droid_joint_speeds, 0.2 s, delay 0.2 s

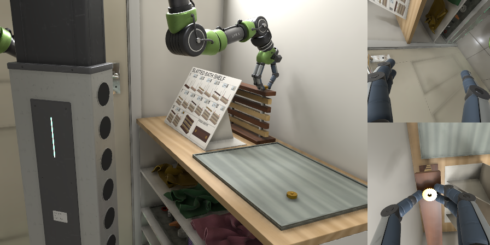R joints 32 8 95 -11 -64 -162, 493 -504 233, 0 0 -100, -66 75 0, 21, tips 0 -19 146, 12 19 147, -12 19 147. L joints -9 -48 111 0 -53 -1, 237 193 118, 75 -13 -64, -63 11 -77, 126, tips 0 75 145, 12 -74 147, -12 -74 147. Torso joints 843. Base. Camera -929 -583 475, 92 27 -28, 29 -96 2

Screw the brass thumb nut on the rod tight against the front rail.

[-0.21, 0.26, -0.35, -0.99, -0.99, 2.03, 0.98, 0.000, 0.038, -0.020, 0.000, -0.027, -0.010, 0.000, -0.029, -0.014, 0.01, 0.00, 0.00, 0.00, 0.00, -0.02, 0.00, 0.000, 0.000, 0.000, 0.000, 0.000, 0.000, 0.000, 0.000, 0.000, 0.000, 0.000, 0.000, 0.00]
